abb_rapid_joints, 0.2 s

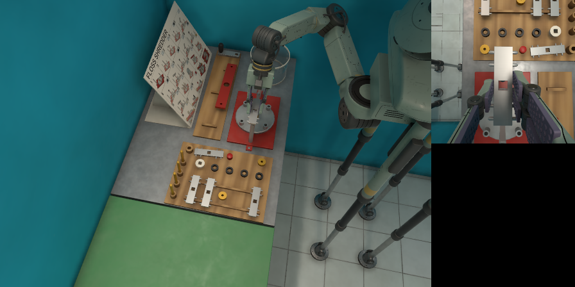R joints 73 102 -61 124 -53 89 -31, 568 34 1001, 0 35 -94, 100 0 0, 26. Torso joints 609. Base. Camera 534 832 2009, 11 -52 -84, -98 -21 0
MoveAbsJ [72.7,101.6,-61.3,123.8,-53.0,88.6,-30.7], vmax, fine, tool0;
g_MoveTo 25.8;
Set_torso [608.6];
Set_base [0.0,0.0,0.0];

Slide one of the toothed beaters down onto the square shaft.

MoveAbsJ [78.6,99.9,-59.8,120.5,-51.9,94.2,-38.3], vmax, fine, tool0;
g_MoveTo 17.5;
Set_base [0.1,-0.1,0.0];
